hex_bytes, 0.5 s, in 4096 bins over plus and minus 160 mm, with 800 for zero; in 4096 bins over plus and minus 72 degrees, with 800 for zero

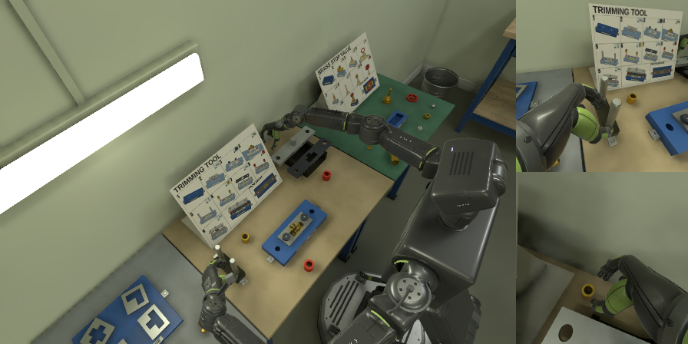R -21 1073 975, -25 93 -28, -74 1 68, 46, tips 15 16 124, 24 77 125, 6 77 125, -10 40 66, -21 39 60. L -162 1042 381, 43 77 47, 74 0 -68, 40, tips 15 -19 124, 24 -74 125, 6 -74 125, -10 -40 66, -22 -39 60. Base. Camera 1143, -5 79 60, 100 6 0

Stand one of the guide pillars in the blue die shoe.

8018048038008008008558008008008008008008008008008008008008008008007F77F7947800800800951800800800800800800800800800800800800800800800800800800
